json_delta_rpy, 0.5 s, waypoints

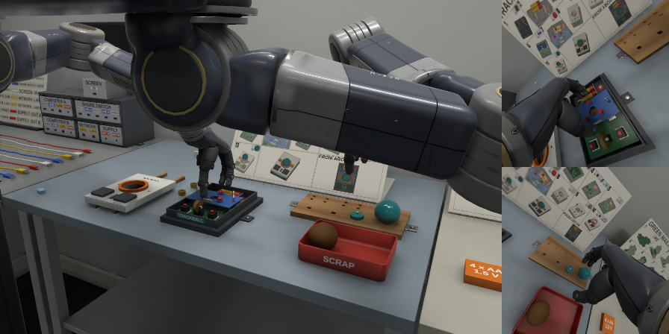R 458 -294 152, 0 0 -100, 100 0 0, 63, tips 15 8 124, 24 85 125, 7 86 126, -10 40 66, -21 40 59. L 425 -4 61, -5 0 -100, -100 0 5, 69, tips 15 -5 125, 24 -89 126, 6 -89 125, -10 -40 66, -21 -39 60. Base. Camera -270 -466 382, 83 45 -32, 48 -88 0

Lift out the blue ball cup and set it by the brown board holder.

{"right": {"position": {"x": 0.1, "y": -0.1, "z": -0.1}, "thumb": {"thumb_x": 0.1, "thumb_y": 0.1, "thumb_z": 0.0}, "index": {"index_x": 0.0, "index_y": -0.1, "index_z": -0.1}, "middle": {"middle_x": 0.1, "middle_y": 0.6, "middle_z": -0.1}, "ring": {"ring_x": 0.0, "ring_y": 0.1, "ring_z": -0.4}, "little": {"little_x": -0.4, "little_y": 0.0, "little_z": -0.6}}, "left": {"position": {"x": 0.0, "y": 0.4, "z": -23.0}, "rotation": {"roll": 0.1, "pitch": -0.2, "yaw": 0.0}, "grip": 0.71, "thumb": {"thumb_x": 0.2, "thumb_y": 0.1, "thumb_z": 0.0}, "index": {"index_x": 0.0, "index_y": 0.2, "index_z": 0.0}, "middle": {"middle_x": 0.0, "middle_y": 0.2, "middle_z": 0.0}, "ring": {"ring_x": 0.0, "ring_y": 0.0, "ring_z": 0.1}, "little": {"little_x": 0.2, "little_y": 0.0, "little_z": 0.1}}, "base": {"forward": -0.2, "left": 0.0, "turn_left": 0.0}}
